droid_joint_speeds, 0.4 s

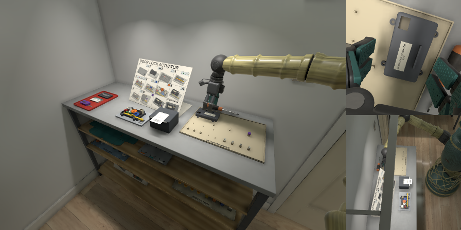R joints 126 49 53 91 -65 -79 -17, 800 -348 82, 2 6 -100, 76 -65 -2, 90. Torso joints 482. Base. Camera 137 -16 490, 82 -15 -55, -17 -98 0

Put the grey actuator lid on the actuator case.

[-0.03, 0.00, -0.02, -0.01, -0.03, 0.00, -0.03, 0.19, 0.000, 0.000, 0.000, 0.000]
